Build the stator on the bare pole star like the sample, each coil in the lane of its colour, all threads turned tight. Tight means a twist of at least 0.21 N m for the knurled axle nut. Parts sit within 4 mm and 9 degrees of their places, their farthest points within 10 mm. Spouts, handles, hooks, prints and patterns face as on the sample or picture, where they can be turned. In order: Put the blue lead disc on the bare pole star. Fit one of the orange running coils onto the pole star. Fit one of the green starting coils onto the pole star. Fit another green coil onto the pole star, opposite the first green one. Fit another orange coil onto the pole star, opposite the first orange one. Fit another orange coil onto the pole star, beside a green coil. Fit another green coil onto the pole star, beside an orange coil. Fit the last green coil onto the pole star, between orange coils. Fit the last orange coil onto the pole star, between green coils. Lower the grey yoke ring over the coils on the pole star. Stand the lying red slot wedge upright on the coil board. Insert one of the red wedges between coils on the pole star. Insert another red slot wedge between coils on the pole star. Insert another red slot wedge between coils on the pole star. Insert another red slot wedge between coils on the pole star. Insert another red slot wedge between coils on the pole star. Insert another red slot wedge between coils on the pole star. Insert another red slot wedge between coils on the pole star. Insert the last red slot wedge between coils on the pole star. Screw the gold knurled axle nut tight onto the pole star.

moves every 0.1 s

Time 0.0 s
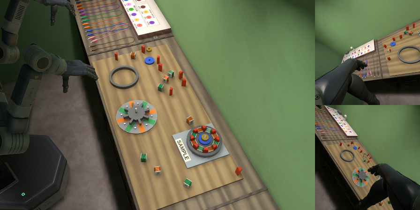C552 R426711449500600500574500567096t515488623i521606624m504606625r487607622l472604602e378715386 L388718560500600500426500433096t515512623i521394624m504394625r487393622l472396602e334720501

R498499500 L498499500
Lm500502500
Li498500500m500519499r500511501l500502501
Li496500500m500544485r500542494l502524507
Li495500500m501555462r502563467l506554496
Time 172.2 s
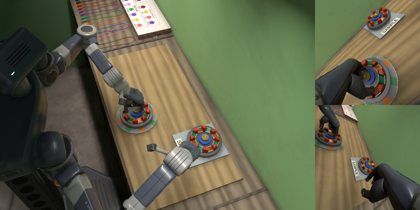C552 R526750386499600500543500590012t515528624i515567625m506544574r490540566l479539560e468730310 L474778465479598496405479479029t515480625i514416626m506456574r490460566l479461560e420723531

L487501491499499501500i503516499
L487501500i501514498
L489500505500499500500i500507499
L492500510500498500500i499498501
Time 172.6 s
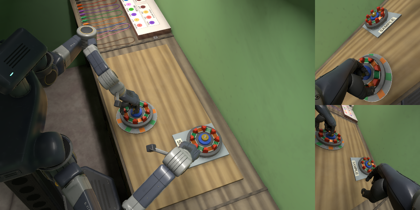C552 R525750385500600500543500590012t515528624i515567625m506544574r490540566l479539560e468730310 L469778464479598495405478478021t515480625i516433624m506456574r490460566l479461560e419724531

L495500513i499495501
L497500515500499501500i499493501
L500500518500498501500i498490501
L502496518i497489501e488495505
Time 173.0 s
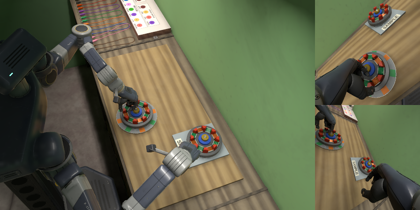C552 R525750385500600500543500590012t515528624i515567625m506544574r490540566l479539560e468730310 L467778469478597494406477476020t515480625i516434624m506456574r490460566l479461560e413724534

L503492515501498499500i497487502e491492505
L508489505502499494500i498492501e500492501
L513488494503499489500i500501500
L517492490504499486500
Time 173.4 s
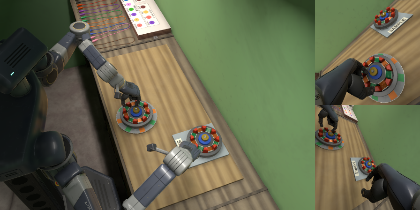C552 R526750386500600500543500590012t515528624i515567625m506544574r490540566l479539560e468730311 L471774472487599496405486474026t515480625i514422626m506456574r490460566l479461560e413721535

L517498490504500486500i501504500
L510501493502500491500i501502500
hold
hold
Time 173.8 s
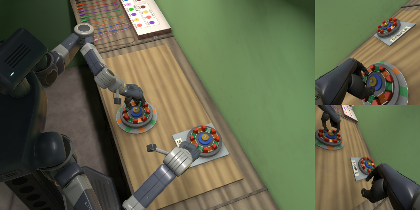C552 R526750385500600500543500590012t515528624i515567625m506544574r490540566l479539560e468730310 L477774469500600500404500473024t515480625i515425626m506456574r490460566l479461560e416723533

hold
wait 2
Lt500503500i500497500m500500503
Lt500512501i501486501m499499518
Lt500523500i502477500m498480540
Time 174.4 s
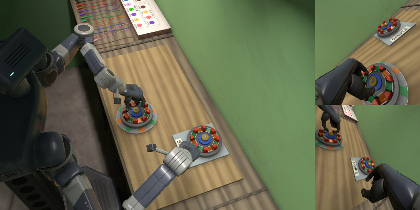C552 R526750385500600500543500590012t515528624i515567625m506544574r490540566l479539560e468730310 L477774469500600500404500473030t515484625i516421626m506457580r490460566l479461560e416723533

Lt500527498i506475498m499450545
Lt500521498i504484498m500441531
Li506491498m502460510
Lm502481500
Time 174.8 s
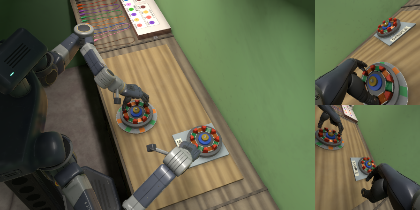C552 R526750385500600500543500590012t515528624i515567625m506544574r490540566l479539560e468730310 L477774469500600500404500473096t515511623i521395624m505400626r490460566l479461560e416723533

hold
hold
L499499500500496500500t500490502i500503500m500505500
L499499500500492500500t500482502i500510500m500513500
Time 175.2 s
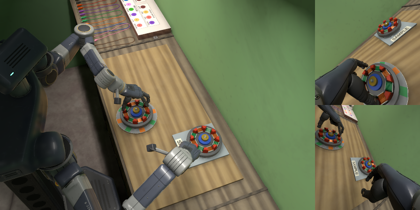C552 R526750386500600500543500590012t515528624i515567625m506544574r490540566l479539560e468730310 L477774469500600500404500471096t515510623i523399626m506395625r490460566l479461560e417723533

L499500500500490500500m500513500
L499500500500490500500t500489500i500506499m500512500
L499499501500491500500t500489499i500508499m500512500
L499499501500491500500t500487500i500511500m500512501e510498494
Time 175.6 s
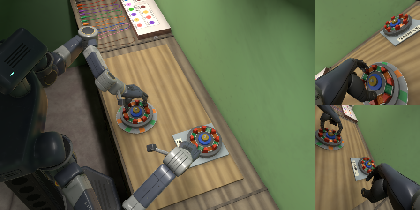C552 R526750385500600500543500590012t515528624i515567625m506544574r490540566l479539560e468730310 L477774469500600500410500457066t515492624i523410626m506412625r490460566l479461560e421724530

L499500500501490500500t500494500i500511500m500512500
L499500500501490500500t500496500i500510500m500505500
L499500500500491500500t500498500i500505500m500505500
L499500500500491500500i500504500
